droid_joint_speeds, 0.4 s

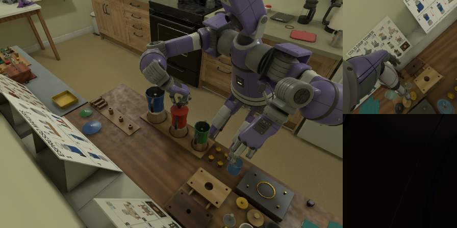R joints 108 25 -72 88 120 -106 -85, 414 -42 211, -2 -2 -100, -92 39 1, 17, tips 15 30 125, 24 61 125, 7 65 126, -10 40 66. L joints 130 84 -80 120 81 -79 36, 460 340 302, 0 0 -100, -100 0 0, 93, tips 15 7 125, 24 -101 125, 6 -101 125, -10 -40 66. Torso joints 418. Base. Camera 865 512 832, -42 -58 -70, -81 59 0

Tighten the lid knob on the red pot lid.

[-0.16, 0.65, 0.14, 0.78, -0.39, 1.11, 1.72, 1.00, 0.005, 0.031, -0.010, -0.004, -0.018, -0.005, -0.001, -0.016, -0.006, 0.000, 0.000, -0.012, 0.00, 0.00, 0.00, 0.00, 0.00, 0.00, 0.00, 0.03, 0.000, 0.000, 0.000, 0.000, 0.000, 0.000, 0.000, 0.000, 0.000, 0.000, 0.000, 0.000, 0.000, 0.000, 0.000, 0.000]
